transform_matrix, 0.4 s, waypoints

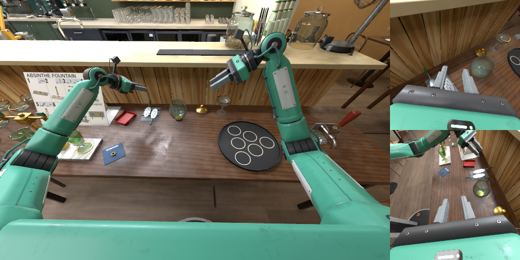R 605 -64 333, -1 81 -59, 100 0 -2, 30. L 767 296 218, 60 -56 -57, -68 -73 1, 36. Base. Camera 135 2 589, 67 1 -75, 1 -100 0
right matrix: 0.014 1.000 -0.012 0.605 0.589 0.001 0.808 -0.064 0.808 -0.018 -0.589 0.333; gripper: 0.030
left matrix: 0.423 -0.681 0.598 0.767 -0.387 -0.732 -0.561 0.296 0.820 0.006 -0.573 0.218; gripper: 0.036
base: 0.000 0.000 0.000

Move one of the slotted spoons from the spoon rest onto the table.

right matrix: 0.014 1.000 -0.012 0.606 0.589 0.002 0.808 -0.065 0.808 -0.019 -0.589 0.333
left matrix: 0.552 -0.302 0.778 0.840 -0.169 -0.953 -0.250 0.328 0.817 0.006 -0.577 0.110
